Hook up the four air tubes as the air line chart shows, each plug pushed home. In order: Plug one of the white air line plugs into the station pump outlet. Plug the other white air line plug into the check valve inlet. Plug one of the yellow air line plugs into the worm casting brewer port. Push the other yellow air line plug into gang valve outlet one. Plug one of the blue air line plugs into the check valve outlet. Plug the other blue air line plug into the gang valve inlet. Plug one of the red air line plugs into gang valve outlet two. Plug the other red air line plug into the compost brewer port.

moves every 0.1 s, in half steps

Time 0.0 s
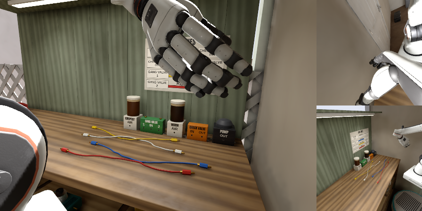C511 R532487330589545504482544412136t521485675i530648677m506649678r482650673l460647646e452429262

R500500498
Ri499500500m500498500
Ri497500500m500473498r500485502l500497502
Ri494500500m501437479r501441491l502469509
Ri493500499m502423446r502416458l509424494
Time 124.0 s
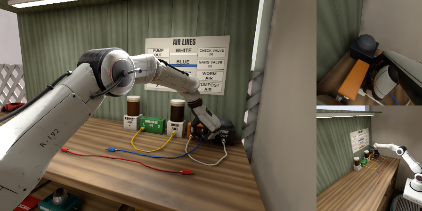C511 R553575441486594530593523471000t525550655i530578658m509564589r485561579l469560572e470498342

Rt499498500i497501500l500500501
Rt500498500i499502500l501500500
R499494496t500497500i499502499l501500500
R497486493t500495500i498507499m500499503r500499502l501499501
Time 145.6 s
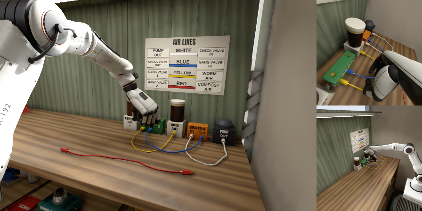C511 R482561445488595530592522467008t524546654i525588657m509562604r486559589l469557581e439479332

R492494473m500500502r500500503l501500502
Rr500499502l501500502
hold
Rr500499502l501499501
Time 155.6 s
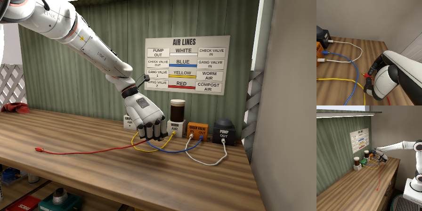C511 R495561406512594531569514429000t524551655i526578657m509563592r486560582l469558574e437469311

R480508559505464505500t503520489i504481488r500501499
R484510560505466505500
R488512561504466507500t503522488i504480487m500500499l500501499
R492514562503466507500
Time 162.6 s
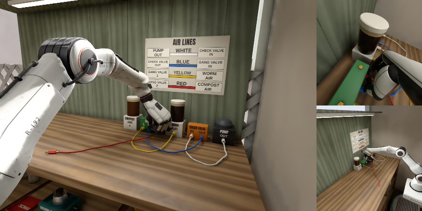C511 R499574459487595530592522469000t524551655i526578657m509564589r486561579l469559572e447493347

Rt503523487
Rt503518491i504483489
Rt501506497i501494497
R501498496t500499500i500501500
Rt500499500
R500500498t500498500i500502500
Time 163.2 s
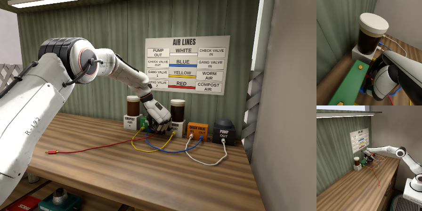C511 R499574459487595530592522469000t524550655i526579658m509564589r486561579l469559572e447493347

Rt500498500i500503500
Rt500494500i499508500m500499503r500499502l500499502
Rt500494500m500499508l501496504
Rt500497499i499505499m500497510r500497508l500499506
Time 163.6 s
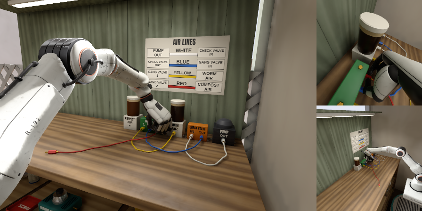C511 R499575459487595530592522469008t524544655i525586657m509563592r486560581l469558574e447493347

Rt500501500i500501499m500499510r500498505l502497505
Rt500503500m499500508r500498509l501499508
Rm500500503r500499507
R499496498m500500503r500499506l500501504
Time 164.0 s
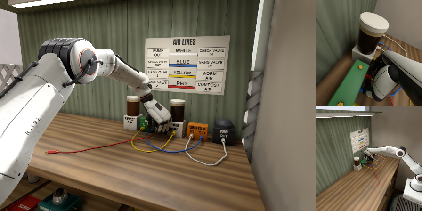C511 R499575459487595530592522469007t524546655i525587657m509561603r486557591l470555582e447493347

R499492496m500501502l501500502
R499486494
R498474489
R494464482m500500501
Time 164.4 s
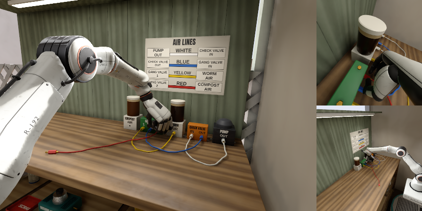C511 R499572458487595530592522469007t524546655i525587657m509562605r486557593l470555584e447491346

R488456464
R482456446
R479460433
R476470429
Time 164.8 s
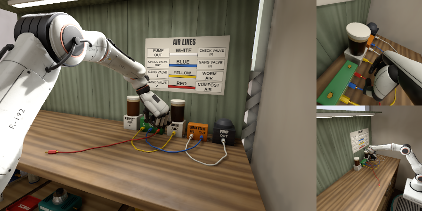C511 R495563448488594530592522469007t524547655i525587657m509562605r486557593l470555584e444482335

R479480440498500501500
R486486456
R494492474
hold
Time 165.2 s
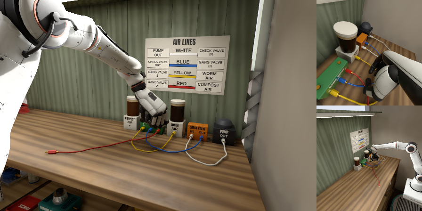C511 R492560438487594530592522469007t524547655i525587657m509562605r486557593l470555584e441476326

hold
R500500498
hold
hold
R490498489500492498500t500497500i499503500
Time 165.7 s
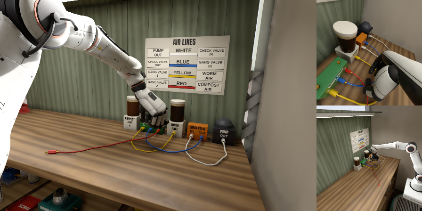C511 R492560438487595529592522469007t524547655i525587657m509562605r486557593l470555584e441476326

R480496479500482498500t500492500i499507500
R474492469501472496500
R473492467501466494500
R469494466503464495500
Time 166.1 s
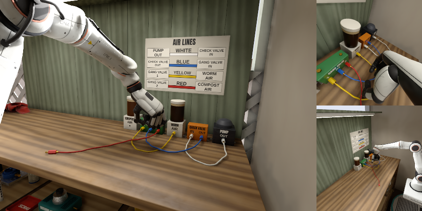C511 R487559433485595527597520484017t524540655i524594657m509562605r486557593l470555584e438471317

R469494466503464495500
R469494464503464495500
R469492464503464497500
R469492464503464497500
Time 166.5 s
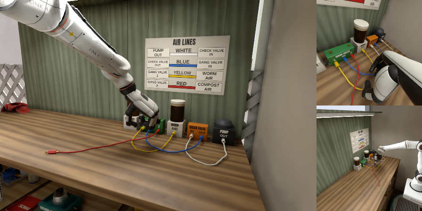C511 R479558425481595524598515515018t524538655i524594657m509562605r486557593l470555584e435467303

R469494464503464497500
R469494464503464497500
R471494467505464497500
R469494466505464497500
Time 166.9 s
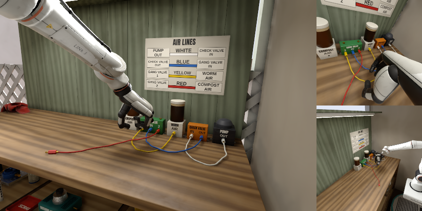C511 R472558418478595521590511543018t524538655i524594657m509562605r486557593l470555584e431466290

R469494466505464497500
R471494467505464497500
R471494467504464499500
R471494467504464499500
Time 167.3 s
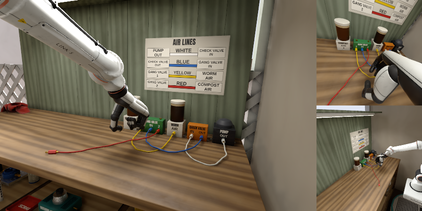C511 R465557410475595518575507566018t524539655i524594657m509562605r486557593l470555584e428466280

R471494467504464499500
R470496468504464501500
R472496471506464501500
R471496473505464503500
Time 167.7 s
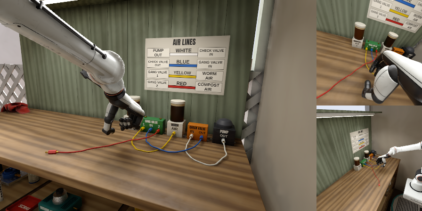C511 R458556403473595514553503585018t524539655i524594657m509562605r486557593l470555584e425467272

R471496473503464503500
R470496470503464503500
R470494470505464503500
R468496468505462503500
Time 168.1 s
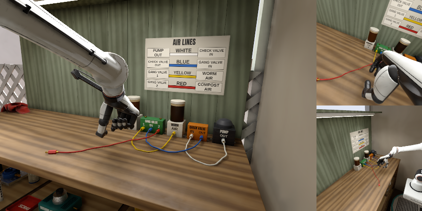C511 R452555398470595510531500595018t524539655i524594657m509562605r486557593l470555584e422467269

R467496466503462505500
R465496463503462505500
R465496463503464505500
R468496470503470505500
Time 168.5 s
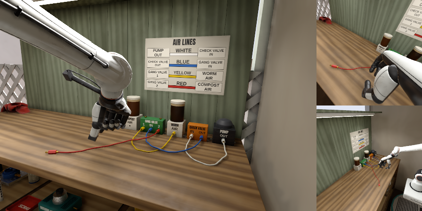C511 R444554389467594505500495600018t524539655i524594657m509562605r486557593l470555584e420468268

R475496476501478504500
R487498487499488504500
hold
hold
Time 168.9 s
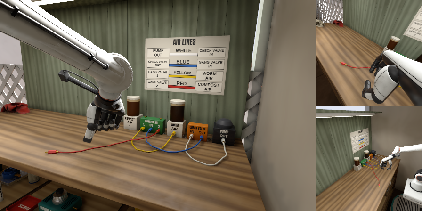C511 R441554386465594502490494599018t524539655i524594657m509562605r486557593l470555584e419468268

R500498500 B500501500
B500509500
B500523500
B500538500
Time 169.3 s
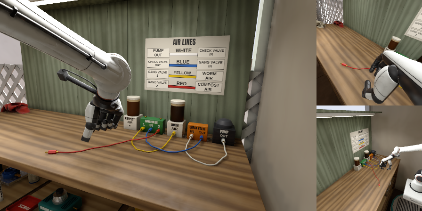C511 R437554387464593502490494599018t524539655i524594657m509562605r486557593l470555584e415468270

B500549500
B500554500
B500553500
B499546499
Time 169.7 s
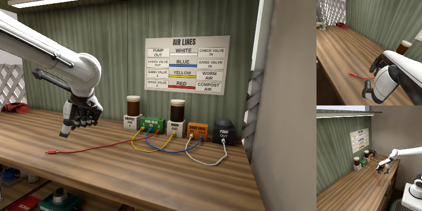C511 R415554394464593502490494599018t524539655i524594657m509562605r486557593l470555584e394468277

B499534499
B500518500
hold
hold
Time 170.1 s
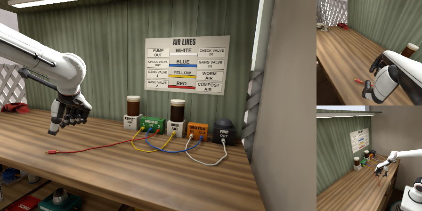C511 R406554397465594502490494599018t524539655i524594657m509562605r486557593l470555584e385468280

hold
hold
hold
hold
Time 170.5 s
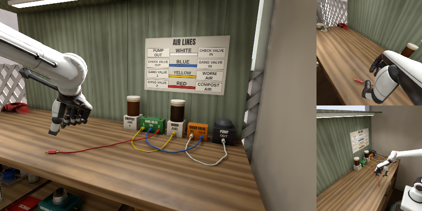C511 R406554397464593502490494599018t524539655i524594657m509562605r486557593l470555584e385468280

R496516507
R492534519500498500500
R489550530
R485558531500498500500
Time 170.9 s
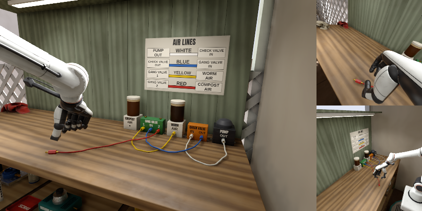C511 R404562402464593501489495599018t524539655i524594657m509562605r486557593l470555584e389466285

R474562513500498500500
R467560492502498500500
R469550485
R477540484502498500500
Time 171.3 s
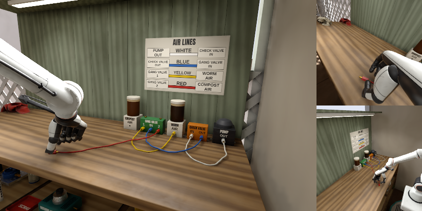C511 R398574402464593500487495599018t524539655i524594657m509562605r486557593l470555584e392466289

R488526489
R493516494
R497508495
hold
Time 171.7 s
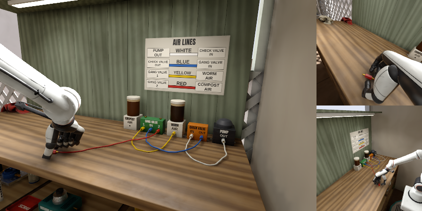C511 R396578400464593500486495599018t524539655i524594657m509562605r486557593l470555584e392466290

hold
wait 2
R502502500
R503504503
R503506503
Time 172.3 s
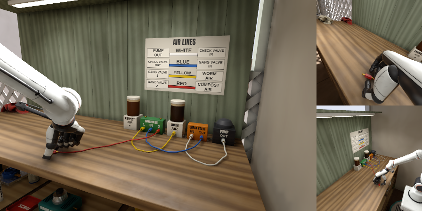C511 R396578400464593500486495599018t524539655i524594657m509562605r486557593l470555584e393466291

R503506503500502500500
R502508500
R500510498
R502498500
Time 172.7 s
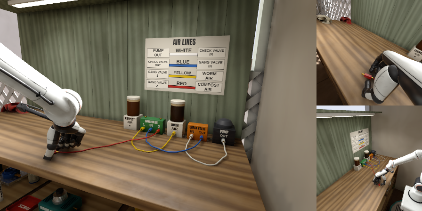C511 R397580401464593500487495599018t525539654i524594657m509562605r486557593l470555584e393466292

Rt499500501
hold
hold
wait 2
Rt500505500i500495500
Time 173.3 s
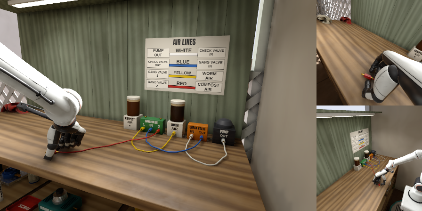C511 R397579401464593500487495599018t524539655i524594657m509562605r486557593l470555584e393466292

hold
Ri501495500
Rt500502500i501495500
R502498500i501495500
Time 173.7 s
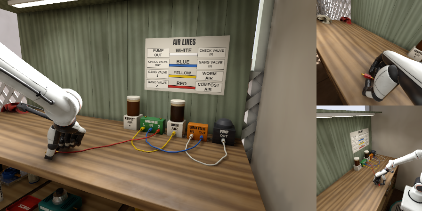C511 R397579401464593500487495599009t524544655i525588657m509562605r486557593l470555584e393466292

Rt500502500i500495500
Rt500503500i500495500
Rt500504500i500495500
Rt500504500i501494500
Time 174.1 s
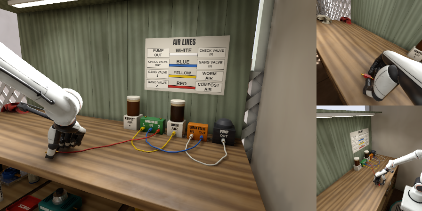C511 R397579401464593500487495599003t524547655i526582657m509562605r486557593l470555584e393466292

Rt500504500i501494500
Rt500504500i501494500
Rt500503498i500496497m500500499r500500499l500500499
Rm500500497r500500498l500500498
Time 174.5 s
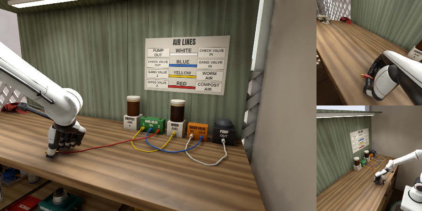C511 R397579401464593500487495599000t524549655i526579657m509562605r486557593l470555584e393466292

Rr500501497l500501498
R500498498t501505499i501496499m500500497l500501498
Rt501506499i501495499r500501498
hold
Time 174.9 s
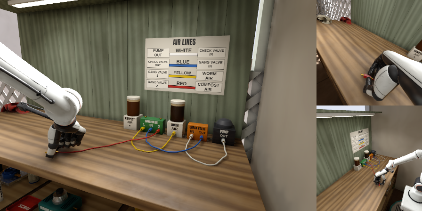C511 R397579401464593500487495599000t525549655i526578657m509562601r486558590l470556582e393466291

Rt501507497i501494497m500500498r499500498l501500498
Ri501493497m500500498
Rt501508496i501492496m500500497r500500497l500500498
Rt501509496m500500496r500501497l500501497
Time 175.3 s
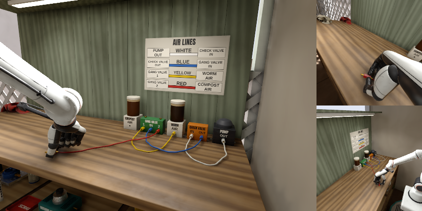C511 R397579401464593500487495599000t525550655i526578657m509562599r486558588l470556580e393466291

Ri502491496m500500496r500501496
Rt501510495i502491495m500500496r500501496l501501497
Rt501511495i502490495m500501496l501501497
Rr500501497l500501497
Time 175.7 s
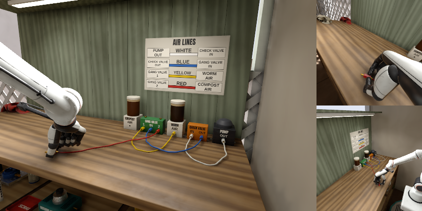C511 R397579401464593500487495599000t525550655i526578657m510563593r486559583l470558575e393466291

R500498500t501512495i502489494m500501497r499501497
R501492502
R506482512500504500500m500501497r499502498l500501498
R513470524500510500500
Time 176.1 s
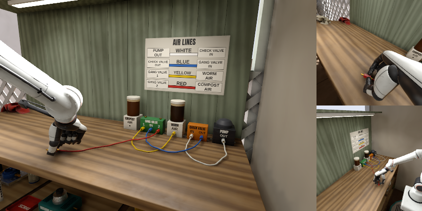C511 R397577402464593501488495599000t525550655i527578657m510563591r485560581l469559574e393466291

R520462536500518498500t502513494i502488493
R530458548500528498500t502514493i502486492r500501499
R535458551500534498500t501515493
R541462546500536498500t502515492i503485491m500500501r500500501l501499501
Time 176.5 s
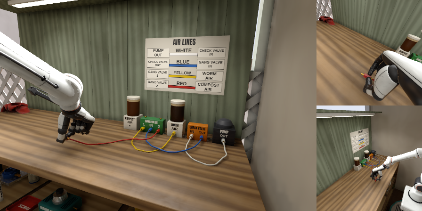C511 R405568414465594508511496599000t525550655i526578657m510564589r485561580l468559572e393466290

R539466536500538498500t502516492r500499501
R537474527501538496500i503484491m500499502l501499502
R536480523501536496500t502517492i502484490m500499502r500499501
R533484518501536496500t502517491i502483490
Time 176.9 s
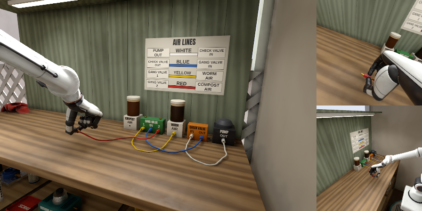C511 R413563420469594516538497592000t525550655i526578657m510563592r486560582l469558574e392466288

R530488511499534498500t502518491
R527490506499532498500
R526494504500532498500t502519490i503482489
R523496499500530498500i504481488
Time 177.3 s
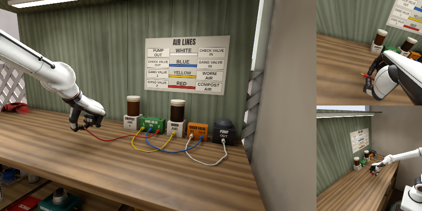C511 R419561422474594522560497580000t525551655i528578658m510563592r486560582l469558574e392466286

R522498495499530498500t502520490m500500499r500501499l501500500
R524498493497532497500t502521489i502480487
R524498493497534497500
R528500496497536497500
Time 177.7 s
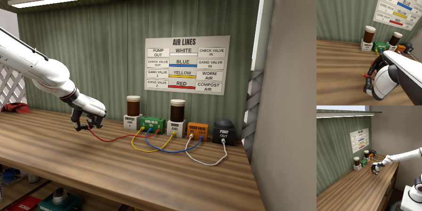C511 R425560421481595527578498562000t525551655i527578658m510563591r486561581l469558574e393466285

R528504502497536497500t503522488i504478486m500501499r500500499l500501499
R530506513496536499500
R532506522498538500500t503523487i504477485r500501498
R531508528496538499500
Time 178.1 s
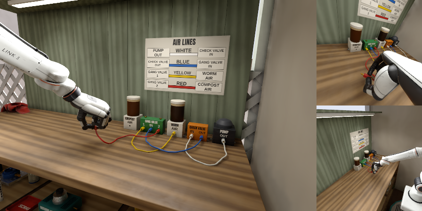C511 R432561425489595530592499538000t525551655i527578658m510564590r486561580l469559573e395465293

R530510532496538499500
R529512535497538497500
R527512535497536497500
R526512537498536500500
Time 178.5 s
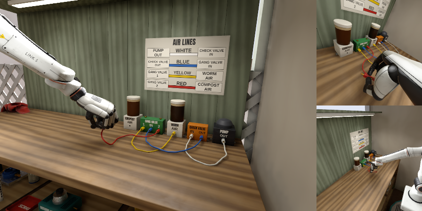C511 R438563433498596529599499510000t525551655i527578658m510564590r486561580l469559573e397466308

R526514537498538500500
R526514537498538500500
R524512538498536500500
R523512540500534500500
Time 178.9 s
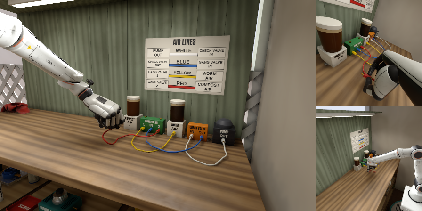C511 R444566442506596527598500482000t525551655i527578658m510564590r486561580l469559573e398471327

R525514541500532500500
R526514539500524500500
R520510529500512500500
R511504515
